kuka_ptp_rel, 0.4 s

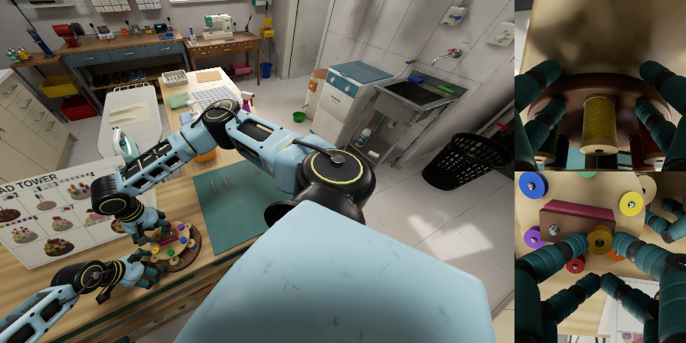R joints 83 26 -103 89 83 -74 1, 476 -76 134, 0 0 -100, 43 90 0, 15, tips 18 -16 131, 19 15 131, -19 6 128, -19 -6 128. L joints 76 18 -116 77 -81 41 47, 457 6 26, -4 -35 -94, 99 -10 0, 60, tips 19 38 131, 19 -38 131, -19 -38 131, -19 39 131. Torso joints 889. Base. Head -60 50. Camera 90 -66 684, 32 -55 -77, -86 -51 0

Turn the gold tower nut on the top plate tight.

R: PTP_REL {A1 -0.96, A2 2.15, A3 0.98, A4 3.43, A5 -1.70, A6 -0.91, A7 40.12}
R: GRIP(0.0)
R: SET_thumb({thumb_x 0.2, thumb_y -0.1, thumb_z 0.0})
R: SET_index({index_x 0.0, index_y 1.4, index_z 0.5})
R: SET_middle({middle_x 0.0, middle_y 1.1, middle_z 0.1})
R: SET_ring({ring_x 0.0, ring_y -0.7, ring_z 0.2})
L: GRIP(60.0)
